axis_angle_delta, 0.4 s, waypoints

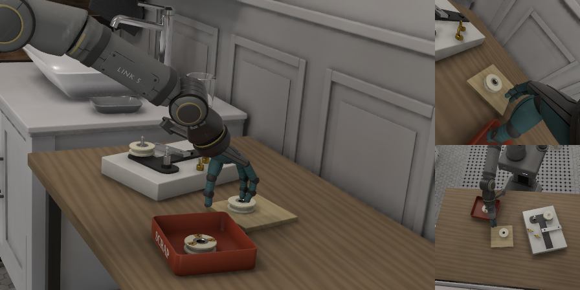R 598 76 913, -1 0 -100, 92 39 -1, 66, tips 13 0 105, 20 78 106, 5 78 106. Base. Camera 318 -1103 1390, 20 93 -30, 98 -19 8

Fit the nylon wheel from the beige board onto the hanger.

position: 4.8 7.3 -0.4; rotation: 0.06 -1.00 -0.03 0.4; gripper: 6.7; thumb: 0.0 0.0 0.0; index: 0.0 0.0 0.0; middle: 0.0 0.0 0.0
base: 0.0 0.0 0.0
